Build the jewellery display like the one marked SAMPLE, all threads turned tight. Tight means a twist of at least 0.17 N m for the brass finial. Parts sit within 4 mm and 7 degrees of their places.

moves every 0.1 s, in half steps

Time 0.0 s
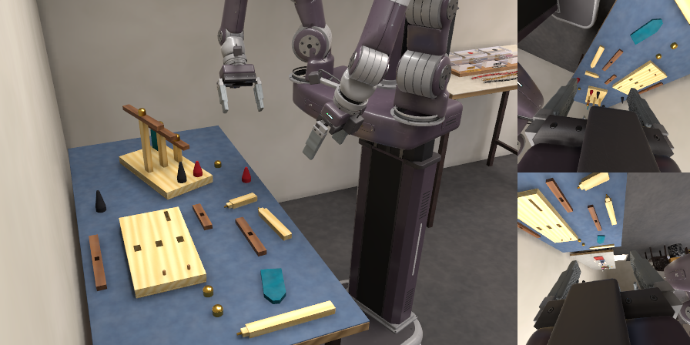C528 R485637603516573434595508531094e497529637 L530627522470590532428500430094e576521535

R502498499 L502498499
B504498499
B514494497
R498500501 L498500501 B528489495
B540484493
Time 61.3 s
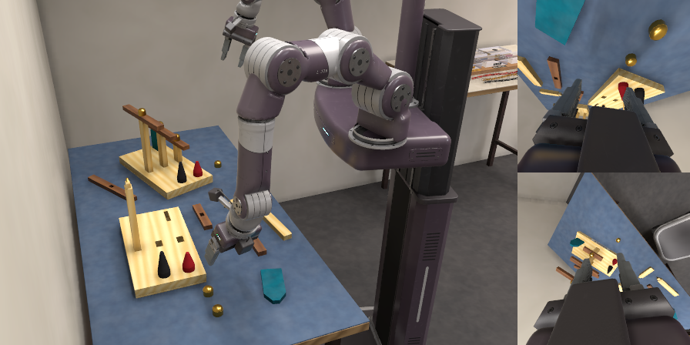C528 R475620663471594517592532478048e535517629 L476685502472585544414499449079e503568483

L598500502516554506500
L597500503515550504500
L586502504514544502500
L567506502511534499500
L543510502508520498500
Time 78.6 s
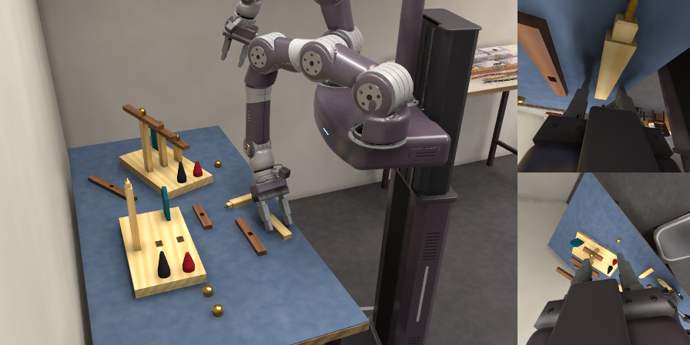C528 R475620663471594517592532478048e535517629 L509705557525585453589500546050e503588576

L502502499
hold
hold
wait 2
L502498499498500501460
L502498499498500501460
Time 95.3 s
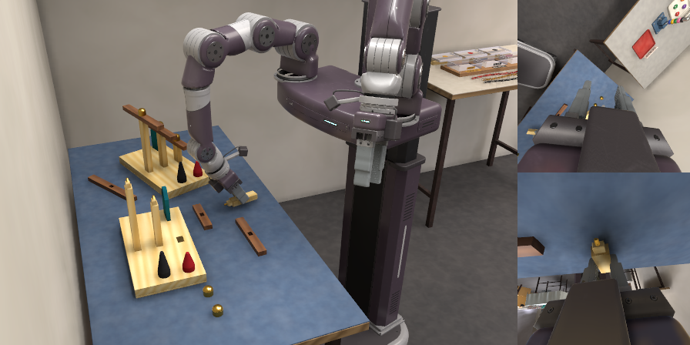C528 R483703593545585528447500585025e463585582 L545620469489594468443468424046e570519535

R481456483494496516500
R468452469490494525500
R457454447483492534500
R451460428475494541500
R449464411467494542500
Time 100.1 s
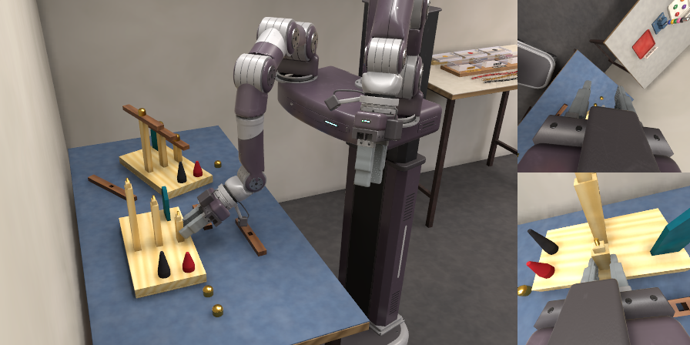C528 R444695539420553473467499595025e493596561 L545620469488594468443467424046e570519535

hold
R499500503500500500500
hold
hold
hold
hold
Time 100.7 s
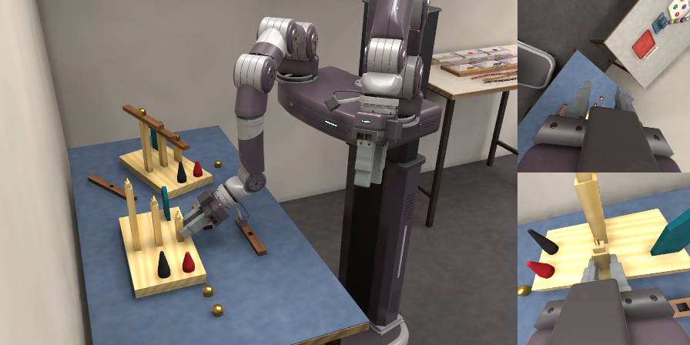C528 R444695539419553473467499594025e493596561 L545620469488594468443468424046e570519535

hold
R502500504501500497523
hold
hold
hold
R502496504
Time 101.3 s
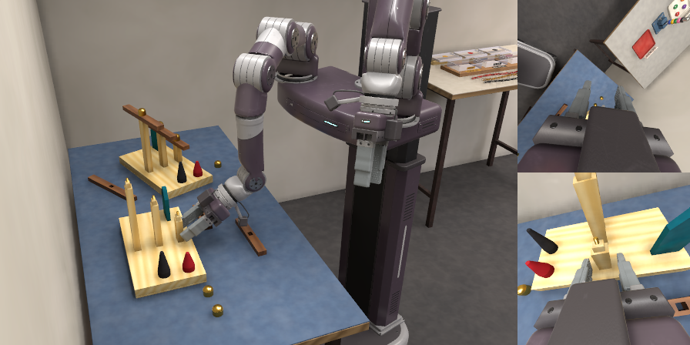C528 R444696539420554473467499594048e493596561 L545620469489594468443468424046e570519535

R506492504
R516488506
R527482510498498496500
R537480513498496492500
R542482514498496481500
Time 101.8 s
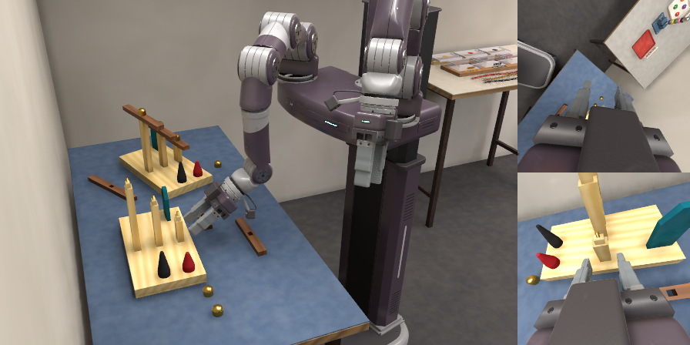C528 R450692541423557471465501594048e496591561 L545620469489594468443468424046e570519535

R542488514495494471500
R538494515492496460500
R535500519492498451500
R532500527493502448500
R532502536495508447500
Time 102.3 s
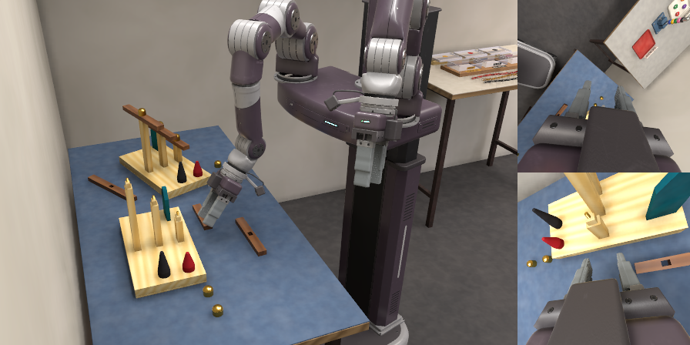C528 R460691546450580466469520593048e491577566 L545620469489594468443468424046e570519535

R529502544497516446500
R527504553502522448500
R523506567509526454500
R519506577515530457500
R516504585520536462500
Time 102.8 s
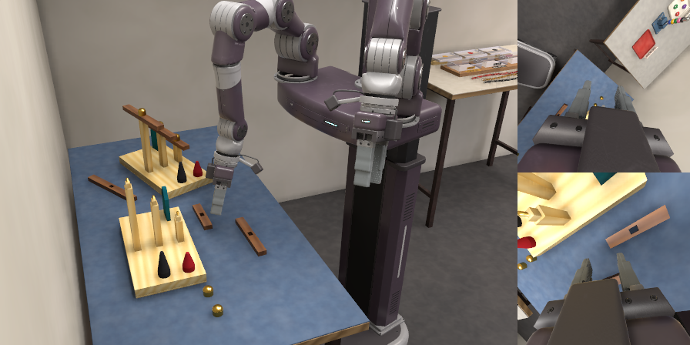C528 R466693562481596479501522598048e480568576 L545620469488594468443468424046e570519535

R516502590525538464500
R517498592529538467500
R517494592529538469500
R519492588530538470500e460492523 Le500502500
R520490581528538471500e460498523
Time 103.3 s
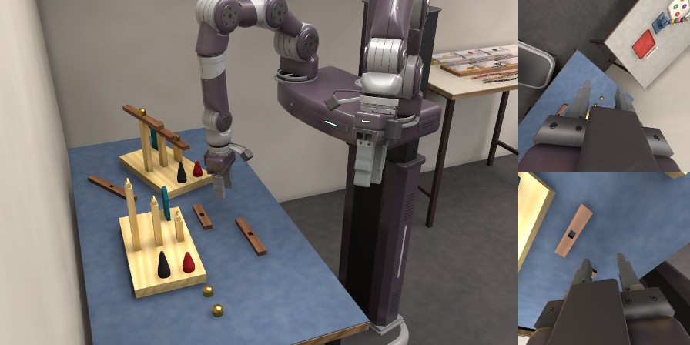C528 R472691586510599508540489591048e469565585 L545620469488594468443467424046e570519535

R520488561520540471500e463498529 Le499500498
R514486540512544474500
R503486516501546479500
R488488493491548486500
R469490472482548495500
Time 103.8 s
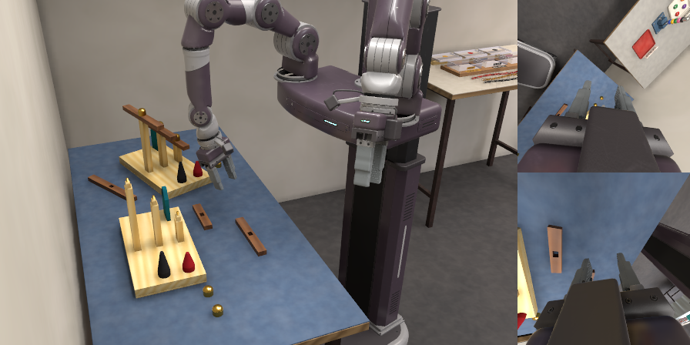C528 R471689589527596501568480571048e463564593 L545620469488594468443468424046e570519535

R452492463478548501500
R437492461477548507500
R433494465477544508500
R437498474480536509500
R449502482486528509500
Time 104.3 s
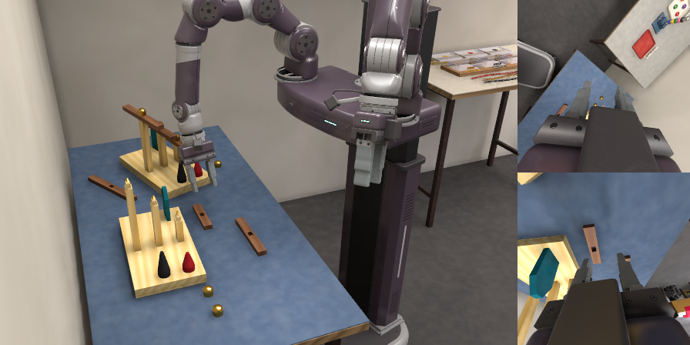C528 R456688580517595474591495542048e461565602 L545620469489594468443468424046e570519535

R468506488492518506500
R485510496495508504500
R496508500
R498504501
hold
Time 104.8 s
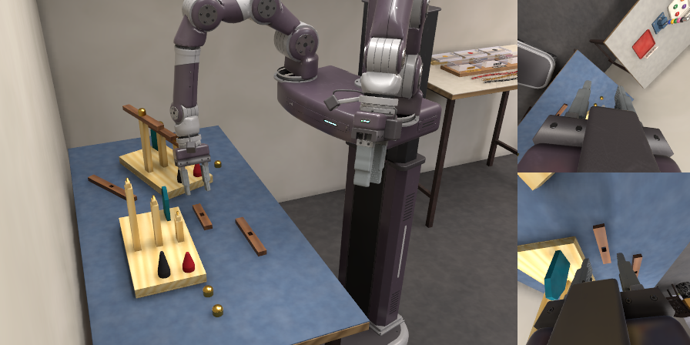C528 R452690579513595470593499537048e460568604 L545620469489594468443468424046e570519535

hold
hold
R503500501
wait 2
R502506499
R502516499
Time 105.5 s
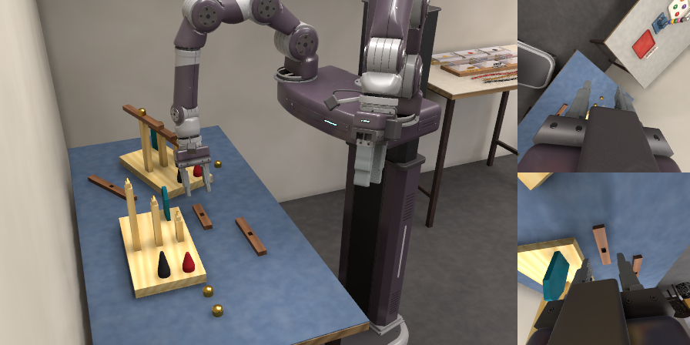C528 R453691579513595471593499537048e460569604 L545620469489594468443468424046e570519535

R502532499499500503500
R504542498
R504548498
R504548498499502503500
R502542499
